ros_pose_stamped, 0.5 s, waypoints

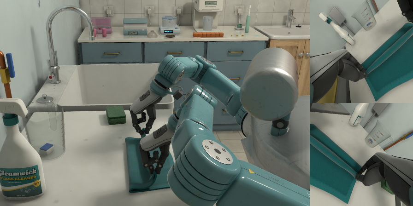R 509 -262 49, -8 0 -100, 100 5 -8, 0, tips 16 41 123, 17 56 124, 7 45 63. L 490 -47 50, 0 0 -100, -100 -5 0, 0, tips 15 -38 125, 16 -52 126, 6 -45 63. Camera 537 678 567, -6 -91 -41, -100 6 0
right_pose: {position: {x: 0.5087, y: -0.2616, z: 0.0489}, orientation: {x: -0.688, y: -0.725, z: 0.029, w: 0.027}}
right_gripper: {position: 0.0000}
right_thumb: {thumb_x: 0.0163, thumb_y: 0.0406, thumb_z: 0.1227}
right_index: {index_x: 0.0165, index_y: 0.0556, index_z: 0.1240}
right_middle: {middle_x: 0.0065, middle_y: 0.0446, middle_z: 0.0630}
left_pose: {position: {x: 0.4899, y: -0.0469, z: 0.0495}, orientation: {x: -0.726, y: 0.688, z: 0.000, w: 0.003}}
left_gripper: {position: 0.0000}
left_thumb: {thumb_x: 0.0154, thumb_y: -0.0384, thumb_z: 0.1248}
left_index: {index_x: 0.0164, index_y: -0.0523, index_z: 0.1259}
left_middle: {middle_x: 0.0063, middle_y: -0.0448, middle_z: 0.0625}

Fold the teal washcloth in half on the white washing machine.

right_pose: {position: {x: 0.5005, y: -0.2621, z: 0.0449}, orientation: {x: -0.688, y: -0.725, z: 0.031, w: 0.030}}
right_thumb: {thumb_x: 0.0204, thumb_y: 0.0748, thumb_z: 0.1032}
right_index: {index_x: 0.0233, index_y: 0.0220, index_z: 0.1037}
right_middle: {middle_x: 0.0065, middle_y: 0.0447, middle_z: 0.0630}
left_pose: {position: {x: 0.4802, y: -0.0473, z: 0.0455}, orientation: {x: -0.726, y: 0.687, z: -0.001, w: 0.003}}
left_gripper: {position: 0.0005}
left_thumb: {thumb_x: 0.0212, thumb_y: -0.0802, thumb_z: 0.1004}
left_index: {index_x: 0.0263, index_y: -0.0108, index_z: 0.0984}
left_middle: {middle_x: 0.0063, middle_y: -0.0448, middle_z: 0.0629}
